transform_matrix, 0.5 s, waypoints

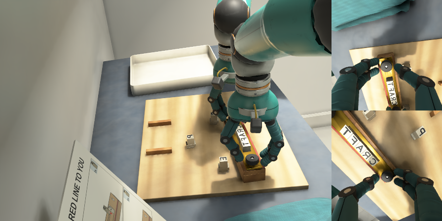R 451 -75 67, 0 0 -100, 90 -44 0, 30, tips 0 -24 146, 12 23 147, -12 23 147. L 425 79 67, 0 0 -100, 100 -7 0, 31, tips 0 24 146, 12 -23 147, -12 -23 147. Base. Camera 485 659 526, 15 -85 -51, -99 -10 -11
right matrix: 0.441 0.898 -0.002 0.451 0.898 -0.441 -0.001 -0.075 -0.002 -0.001 -1.000 0.067; gripper: 0.030; thumb: 0.000 -0.024 0.146; index: 0.012 0.023 0.147; middle: -0.012 0.023 0.147
left matrix: 0.071 0.997 0.004 0.425 0.997 -0.071 0.001 0.079 0.002 0.003 -1.000 0.067; gripper: 0.031; thumb: 0.000 0.024 0.146; index: 0.012 -0.023 0.147; middle: -0.012 -0.023 0.147
base: 0.000 0.000 0.000

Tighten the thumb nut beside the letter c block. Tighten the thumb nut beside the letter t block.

right matrix: -0.649 0.760 0.003 0.451 0.760 0.649 0.001 -0.076 -0.001 0.003 -1.000 0.067; gripper: 0.029
left matrix: -0.886 0.465 0.004 0.425 0.465 0.886 -0.004 0.078 -0.005 -0.001 -1.000 0.068; thumb: 0.000 0.025 0.146; middle: -0.012 -0.024 0.147
base: 0.000 -0.001 0.001
